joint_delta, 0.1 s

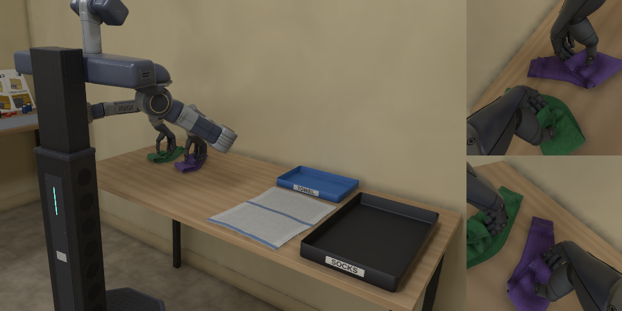R joints 31 59 -84 89 42 -79 63, 508 -72 38, -25 13 -96, 96 -8 -27, 42, tips 15 18 124, 21 76 126, 4 75 125, -13 76 121, -28 78 110. L joints 32 59 -78 80 59 -72 11, 520 86 38, -28 6 -96, -79 55 27, 42, tips 15 -18 125, 21 -75 125, 4 -76 125, -12 -76 121, -28 -78 109. Torso joints 571. Base. Camera -1000 -1082 661, 84 44 -32, 47 -88 3

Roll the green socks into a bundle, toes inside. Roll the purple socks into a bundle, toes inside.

R502518504527492483520501t500499500i500500501m500499500r500500500l500500500 L511508514527504497505501t500500500i500500500m500500500r500500500l500501500 T501 B500500500
